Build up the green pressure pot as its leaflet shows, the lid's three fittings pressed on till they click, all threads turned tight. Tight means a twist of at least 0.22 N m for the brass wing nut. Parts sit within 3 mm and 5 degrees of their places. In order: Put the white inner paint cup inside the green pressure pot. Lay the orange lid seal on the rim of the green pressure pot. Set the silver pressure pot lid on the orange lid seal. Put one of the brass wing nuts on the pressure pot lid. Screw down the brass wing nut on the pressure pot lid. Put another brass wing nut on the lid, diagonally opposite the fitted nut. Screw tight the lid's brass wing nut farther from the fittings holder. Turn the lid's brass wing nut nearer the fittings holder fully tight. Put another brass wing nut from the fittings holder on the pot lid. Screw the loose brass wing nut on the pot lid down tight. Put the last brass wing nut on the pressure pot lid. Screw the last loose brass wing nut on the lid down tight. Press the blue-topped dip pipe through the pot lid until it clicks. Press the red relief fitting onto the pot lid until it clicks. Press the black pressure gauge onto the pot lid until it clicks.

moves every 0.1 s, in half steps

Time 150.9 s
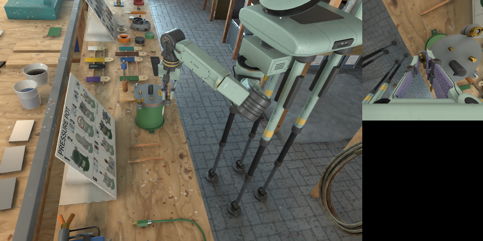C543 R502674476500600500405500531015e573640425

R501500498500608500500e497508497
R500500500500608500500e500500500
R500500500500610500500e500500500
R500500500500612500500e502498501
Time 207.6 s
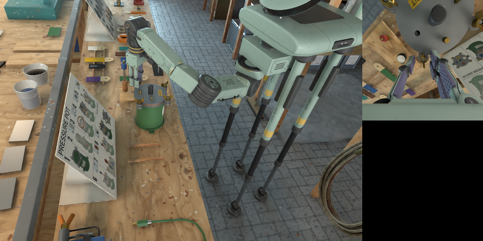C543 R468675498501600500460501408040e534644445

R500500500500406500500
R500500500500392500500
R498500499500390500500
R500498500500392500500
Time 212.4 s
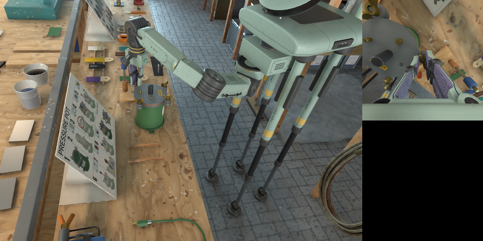C543 R468676498500600499419500559015e537638445

R502498501501556498500e491522496
R502498501501556498500
R503498499500558500500
R503498499500556500500
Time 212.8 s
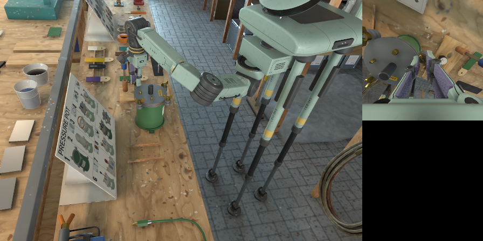C543 R468676498499600499450500586015e535642445

R503498499500558500500e501502498
R502498501501558498500e506490500
R500498500501556498500
R500498500500556500500
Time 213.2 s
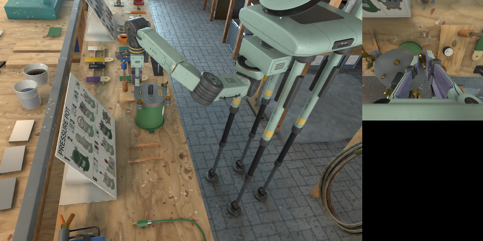C543 R467676498500600499488501599015e535642445

R501498498502556501500
R500498500502544501500e501502498
R500500500500498500500e500500500
hold
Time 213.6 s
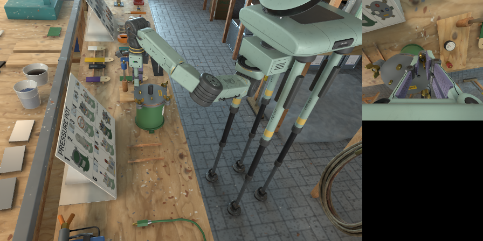C543 R468676498499600500504500600015e535643444

hold
hold
hold
R500498500500514500500
R500498500501528498500e504492501
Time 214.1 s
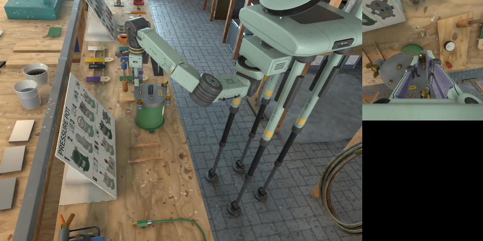C543 R468676498500600499507501600015e534643444

R500498500503534499500e508482501
R500498500502532501500
R500498500500520500500
hold
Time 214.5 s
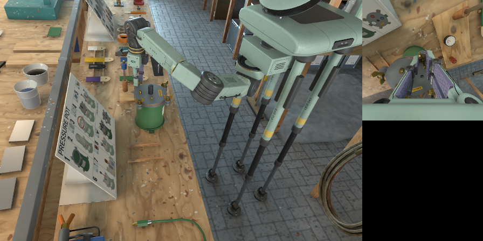C543 R467676498500600500524500597016e535641445

hold
R501498498500506500515
hold
hold
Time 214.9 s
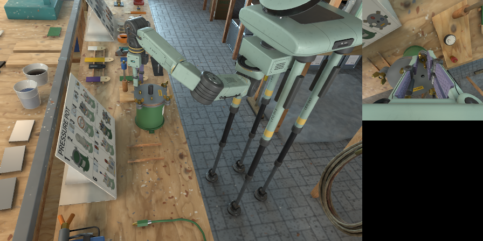C543 R467675498500600500526500597020e535641445

hold
R500496500500500500509
R500478500
R497458507502502501500
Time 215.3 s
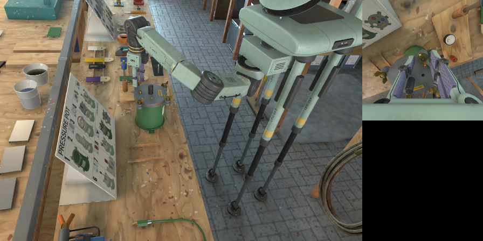C543 R467673498500600500526500596040e535640445

R483454534505516504500
R467462565508530507500
R457472584509538510500
R453480591508540512500
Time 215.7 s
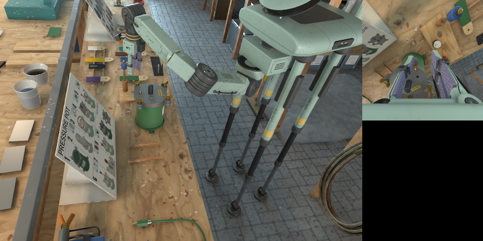C543 R461665510496600505544497590040e529638454

R451484595508542514500
R453486591508542514500
R457494584507538515500
R463502574506532513500
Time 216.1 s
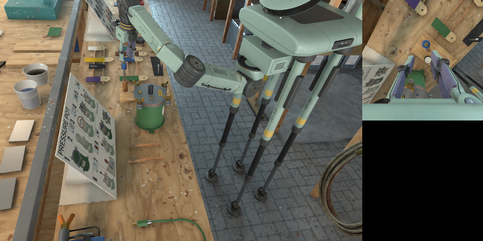C543 R452662528490599512567497574040e519638467

R477510545505520510500
R491512514
R498510499
R501506498500500500500
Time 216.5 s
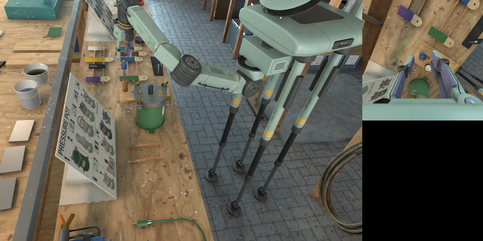C543 R448664535486598516576500565040e517640469

hold
hold
hold
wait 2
R500510500
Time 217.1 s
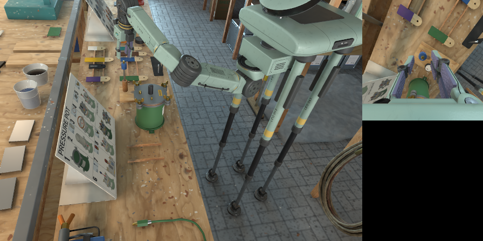C543 R448664535487598516576500565040e517640469

R500522500
R500534500
R500540500500502500500
R501546498
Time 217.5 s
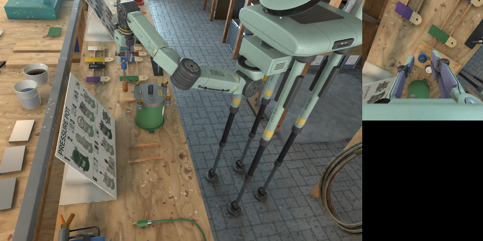C543 R448671535487598516576500565040e517643467

R501544498
R500528500
R500514500
hold
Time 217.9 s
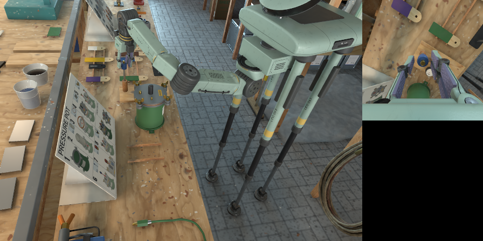C543 R448677535487598516577500564040e517647465

hold
R500500500500500500461
hold
hold
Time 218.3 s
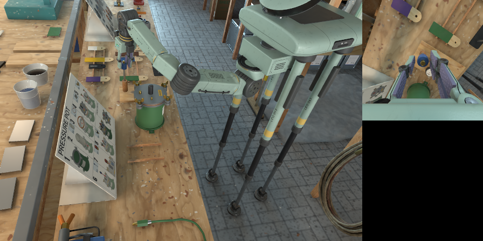C543 R448678535487598516577500564033e517647465

hold
hold
hold
hold
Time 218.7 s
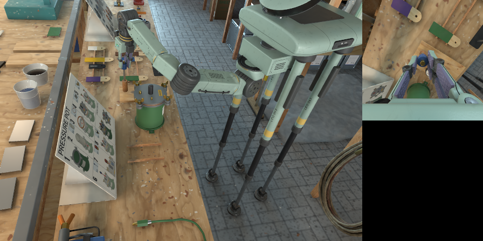C543 R448678535487598516577500564024e517647465

hold
hold
hold
R500482500
R500462500
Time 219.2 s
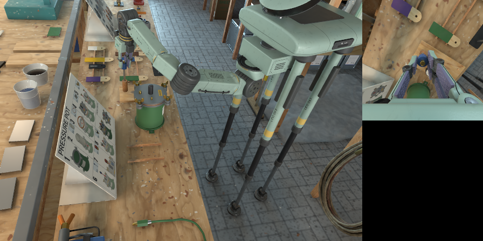C543 R448676535487598516577500564024e517646465

R501446503
R500440500
R500436500
R503432497
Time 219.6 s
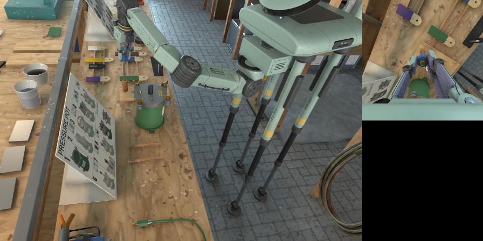C543 R448665535487598516577500564024e517640469

R516424480
R533418459
R552432436
R564454422e544492435
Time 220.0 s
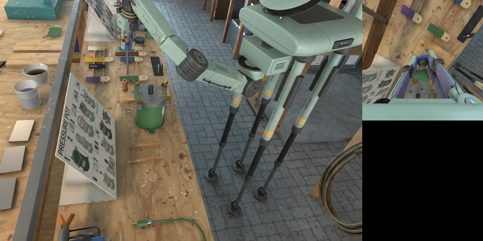C543 R455647527486598516577500564024e523632466

R566462416
R566464416
R569462415
R570464415
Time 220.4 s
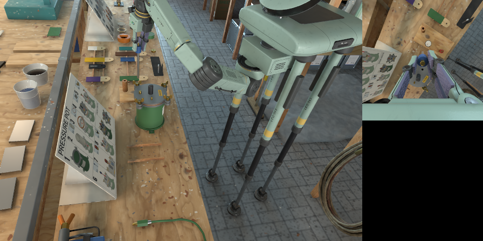C543 R470639509486598516576501564024e535631451

R567470419
R557482429
R533498459
R511510487e519500488
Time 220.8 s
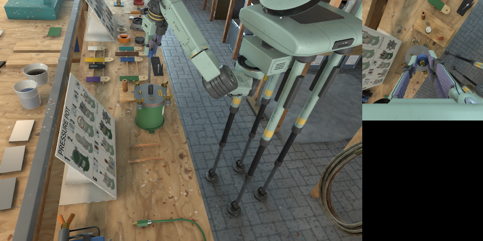C543 R482635494486598516576500564024e546632441

R501512498e517490496
Re516488497
hold
hold
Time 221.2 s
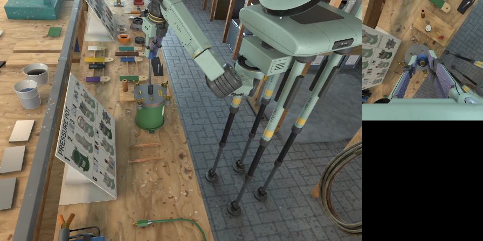C543 R482636494487598516577500564024e549630441

hold
hold
R500500500
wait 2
R500508500
R500516500
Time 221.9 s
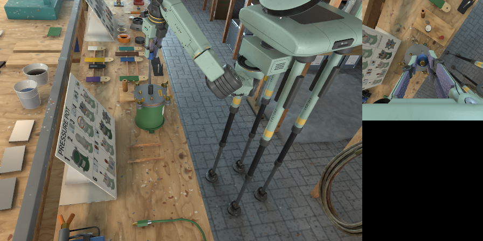C543 R482638494487598516577500564024e549630441

R500518500
R501516498
R501514498
R500512500
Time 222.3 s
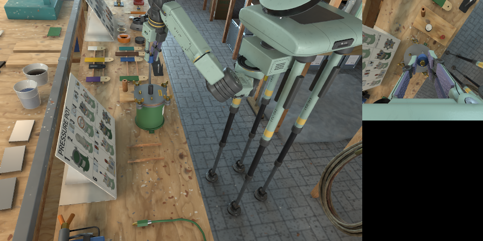C543 R482641494487598516577500564024e549632439

R499510502
R500508500
R500504500
R500502500
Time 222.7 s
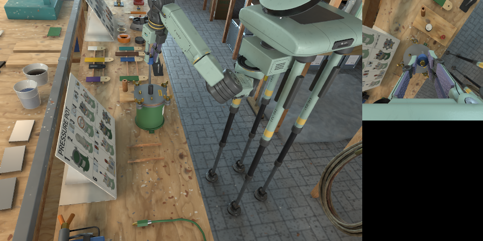C543 R482643494487598516577500564024e549633438

hold
hold
R500522500
R500546500
R500566500
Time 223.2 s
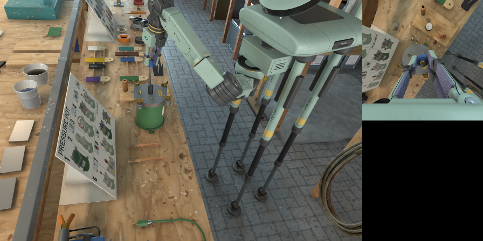C543 R482648494487598516577500564024e550636437

R500572500
R502578501
R500574500e517528479
R501566498e523510483
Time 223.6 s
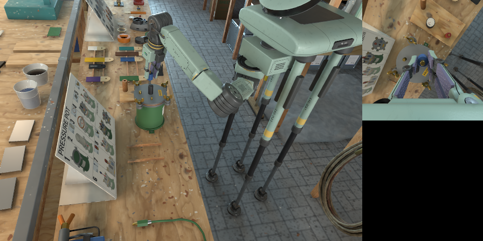C543 R482664494487598516577500564024e552644432

R500556500e518510487
R500538500e510512491
R500522500
R502512501
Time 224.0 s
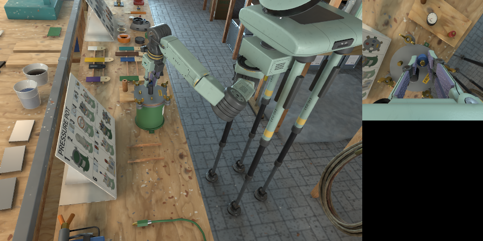C543 R482673494487598516577500564024e554646430

R500508500
R500512500
R500516500501500498500
R500522500
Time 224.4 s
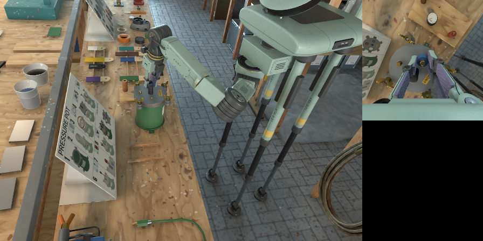C543 R482674494486598516576500564024e555647429

R500524500
R500524500
hold
R500516500
R499506502
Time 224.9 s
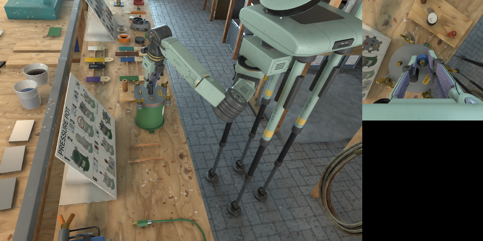C543 R482674494486598516576500564024e555647429

R499498502
R500492500
R500490500
hold
hold
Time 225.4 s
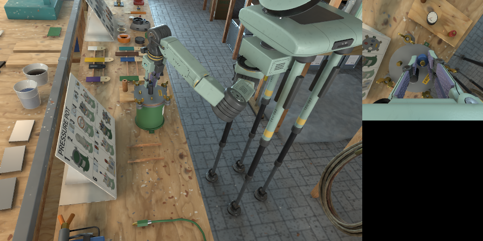C543 R482674494487598516577500564024e554646430

R500496500500500500512
R500500500
R500502500
R500500500
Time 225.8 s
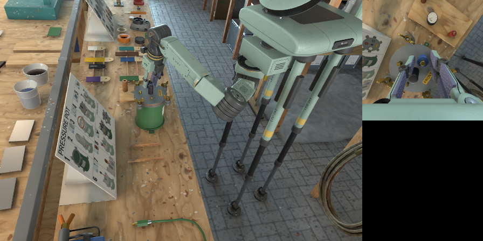C543 R482674494487598516576500564036e554646430

R500476500
R500452504500500500504
R495446524497500497500
R489460547492500493500
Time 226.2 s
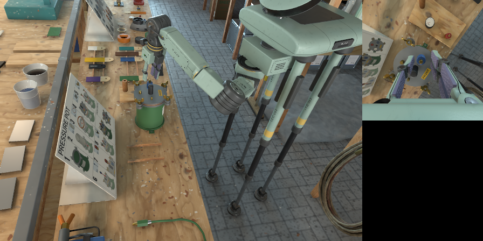C543 R481664498489598514576499564040e552641433

R488506572490500492500
R495554586492500493500
R510576592492500493500
R527578587491500495500
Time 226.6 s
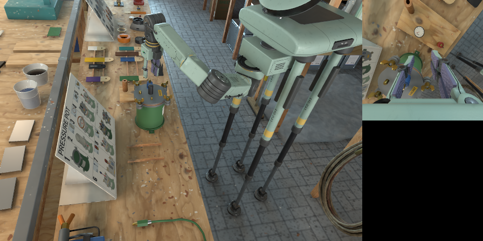C543 R481674514494600508576499565040e541637442

R545574579491500495500
R556572568494500493500
R549578551494500493500
R534578530495500496500
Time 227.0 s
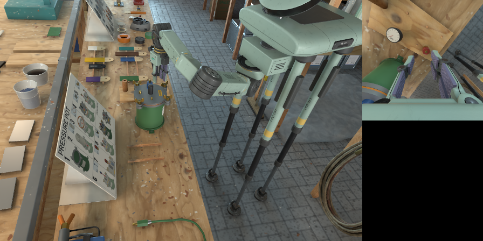C543 R492692529499600501576500565040e534638448

R517558513499500497500
R507534505
R502516501
R500508500
